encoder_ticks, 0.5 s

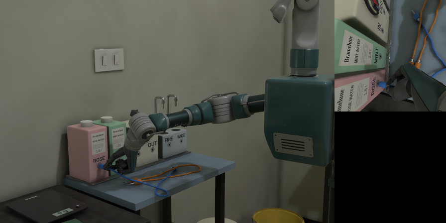R joints 77 2 -89 73 -138 79 23, 669 142 66, 77 44 -46, -5 -68 -73, 0, tips 11 39 124, 16 57 126, 7 45 63, -10 42 56, -22 42 51. Torso joints 607. Base. Camera -348 1140 511, 59 -78 -18, -80 -60 -1
2921,2074,1032,2875,474,2946,2304,0,11,39,124,16,57,126,7,45,63,-10,42,56,-22,42,51,607,0,0,2048

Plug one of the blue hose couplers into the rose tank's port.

2926,2075,1034,2860,469,2934,2297,0,19,68,110,22,25,110,7,45,63,-11,42,57,-21,41,51,608,0,0,2048
